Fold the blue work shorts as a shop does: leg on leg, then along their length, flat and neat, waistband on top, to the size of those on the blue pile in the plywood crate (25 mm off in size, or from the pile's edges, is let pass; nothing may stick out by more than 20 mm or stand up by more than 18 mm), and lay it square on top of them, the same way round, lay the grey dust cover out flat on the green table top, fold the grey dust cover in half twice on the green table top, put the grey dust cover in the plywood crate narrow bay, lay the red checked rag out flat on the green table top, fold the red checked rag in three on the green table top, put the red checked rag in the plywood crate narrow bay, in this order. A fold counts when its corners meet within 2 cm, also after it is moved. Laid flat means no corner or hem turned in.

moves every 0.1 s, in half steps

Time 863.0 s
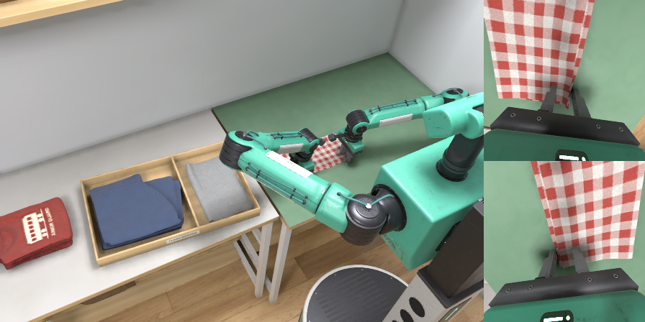C549 R616843549499600504457496590032e708775559 L563843525498600504543504410032e504742470

R498502505 L496502506
R498502505500500500495 L495502504500500500496
R498502505 L496502506
R498502505
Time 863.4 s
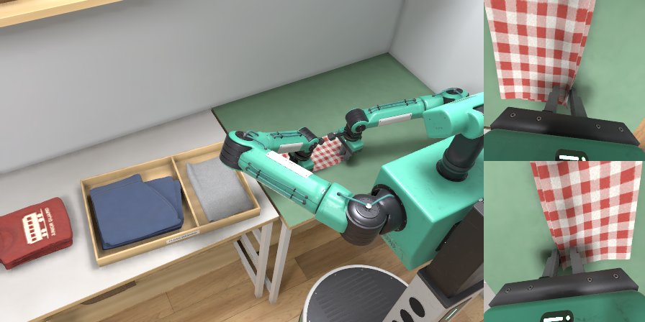C549 R616843550499600503457497590022e707775559 L563842526498600504543504410022e504743470

L497502503
hold
hold
hold
hold
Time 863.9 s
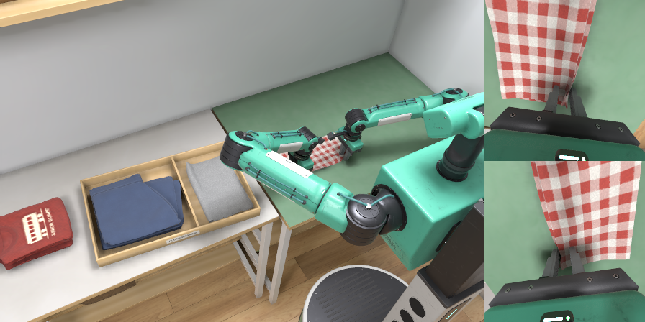C549 R615843550499600503457497590022e707775559 L563842526498600504543504410022e504743470

R499502503500500500496 L498502501500500500496
R500500504500500500492 L497502503500500500491
R498500505 L497502503
R500500504500500500496 L497500503500500500495
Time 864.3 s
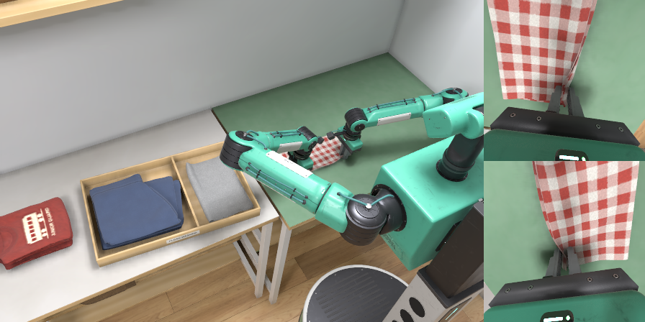C549 R615843551499600503457497590011e707775559 L563842527499600503543504410010e504743470

R500500504 L497500503
R500500504 L497500503
R499500503
hold
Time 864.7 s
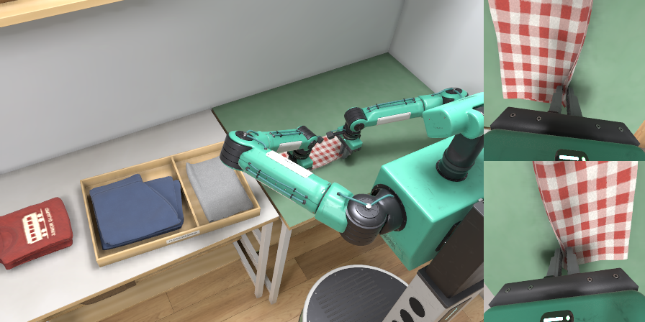C549 R615843551499600503457497590011e707775559 L562842527499600503543503410010e504743470

hold
hold
hold
R499500503500500500497 L499500503500500500497
R498498505500500500490 L497500503500500500495
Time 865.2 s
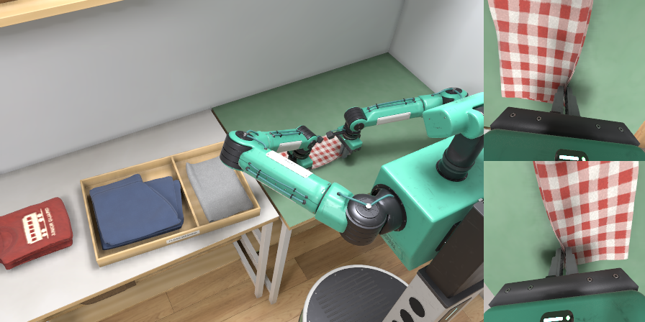C549 R615843552499600502457497590003e707775559 L562842527499600503543503410003e504743470

L497500503
R499498503 L499498503
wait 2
R500498500
hold
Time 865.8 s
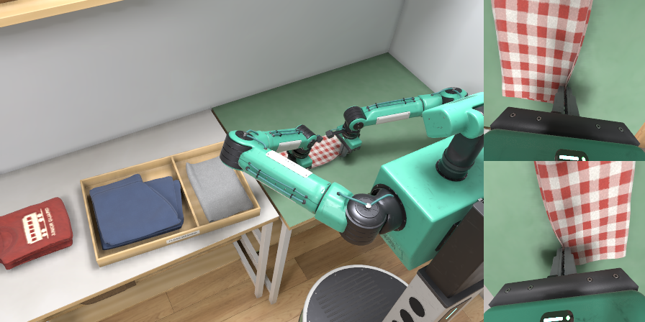C549 R614843552499600503457497590003e706775559 L562842528499600503543503410003e504743470

hold
hold
R499488503 L500488500
R498476505497500499500 L499476503497500499500
R494458511 L497462508495500498500
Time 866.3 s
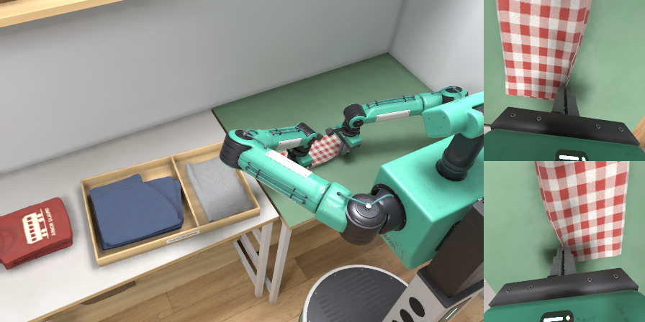C549 R614841553499600502457498590003e706774560 L562840528499600502543503410003e504742470

R492446516497500497500 L495450513495500498500e503474503
R490442524 L491444519e503470501
R487444527 L488446524e502472499
R486446530 L486446530
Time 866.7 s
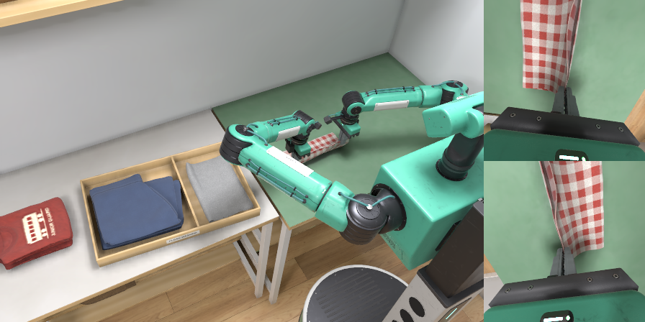C549 R611828559500600500457500590003e704769561 L559828533500600500543500410003e504736470

R485444532 L484444535
R483444533 L482444535
R483444533 L483444537
R485444532 L481444538
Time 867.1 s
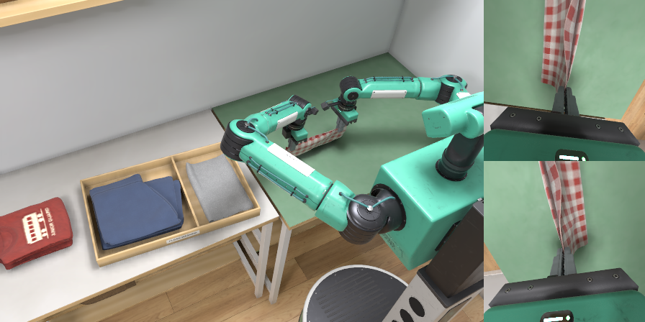C549 R608817566500600500457500590003e701763563 L556817541500600500543500410003e505731470

R485444532e481468506 L483446537e510478509
R486446530e483468505 L486448530500498500500
R488448529500496500500e480474504 L494448518500494500500
R494450526500486500500e486474504 L508450499500486500500
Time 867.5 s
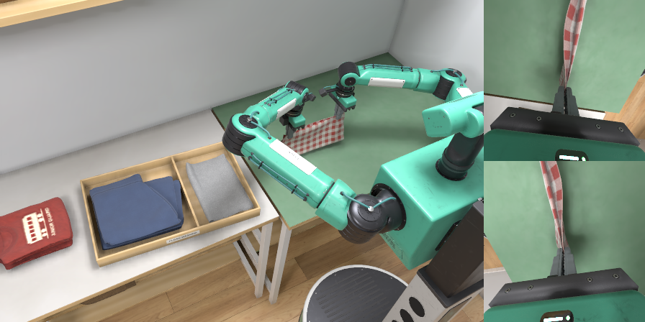C549 R605807572500600500456500590003e697757564 L553808547500600500545500411003e506727471

R497452523500476500500 L520452485501478502500
R501454523500472500500 L531456474501472502500
R503458523500470500500 L535456470500470500500
R498462522500470500500 L538464471500470500500
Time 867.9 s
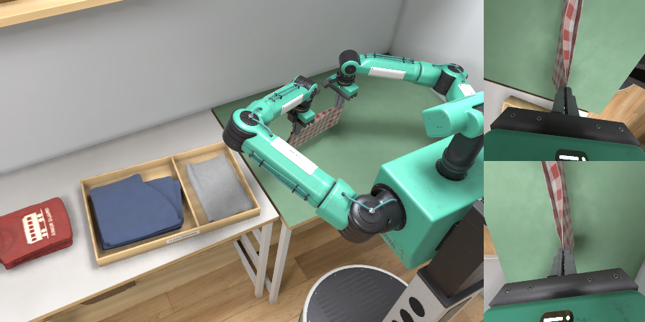C549 R605798577500600500440500580003e696752564 L558798543500600500560500420003e506721469

R495468524500470500500 L536468477500470500500
R490474524500472500500 L534474482500472500500e510478504
R488478524500472500500 L531476487499472498500e515478509
R487480525502470499500 L532480489499472498500
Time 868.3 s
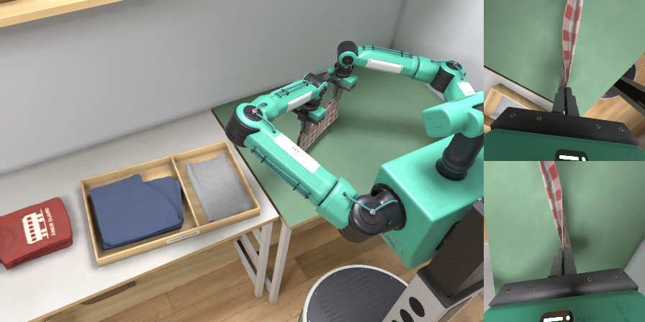C549 R602792583500600499423501563003e693748565 L566792539500600500577500437003e508716469

R485482528503470501500 L532482493500470500500
R484482528501472502500 L533484495498472501500
R482484529500472500500 L533484497498472501500
R482486529500470500500 L534488499500470500500
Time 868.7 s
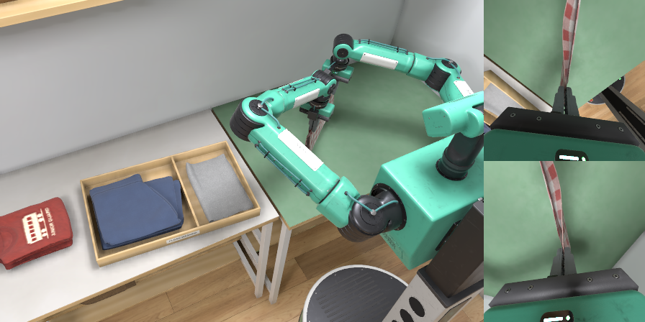C549 R599789590500600500411500546003e688746564 L573789538500600500589500454003e512712472

R484490528502470499500 L532490500500470500500
R485494526502470499500 L533494501500472500500
R486496523502472499500 L534496503500472500500e526490522
R485498521501472502500 L535500505500472500500e526490522
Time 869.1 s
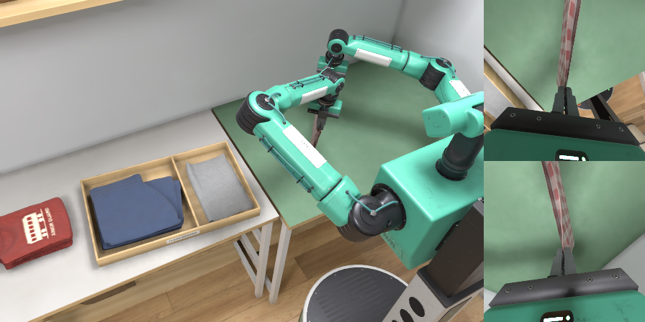C549 R595788595501600500404501528003e682745564 L579788539500600500596500471003e516710476

R483498522501472502500 L536498504500472500500
R482498520502472499500 L538498508500470500500
R482498518502472499500 L538500508500472500500
R483496516503474501500 L534500508500474500500
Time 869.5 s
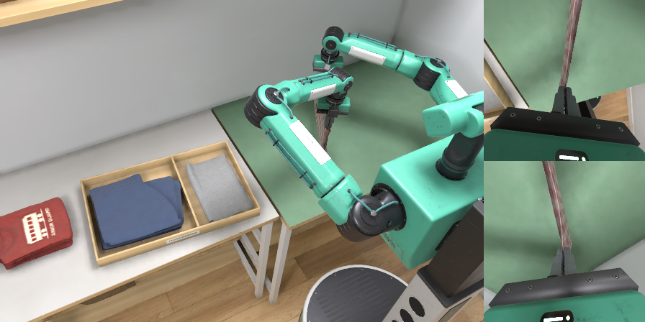C549 R591789599500600499400500506003e677744563 L588789542500600500600500494003e522708480

R484496513503476501500 L532498509500478500500
R489496509502482499500 L525498507500484500500
R492498506500488500500 L519498503499488498500
hold
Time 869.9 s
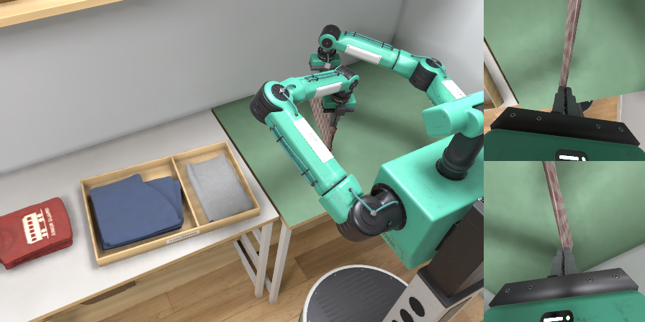C549 R589788602500600499400500494003e672744562 L592788544500600501600500506003e526708483

hold
hold
hold
hold
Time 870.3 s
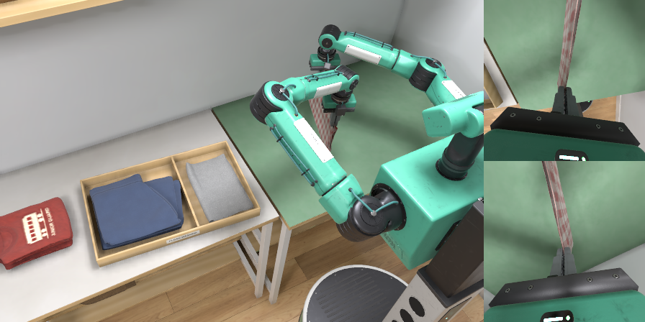C549 R589788601500600499400500494003e672744562 L592788544501600501600499506003e526708483

R500498500 L500500496
hold
hold
hold
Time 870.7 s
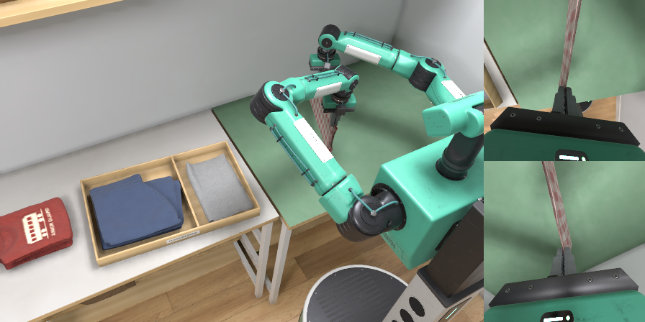C549 R589788602500600499400500494003e672744562 L592788544501600501600499506003e526708484

B500502501
B499510505
B498523511
B497538517
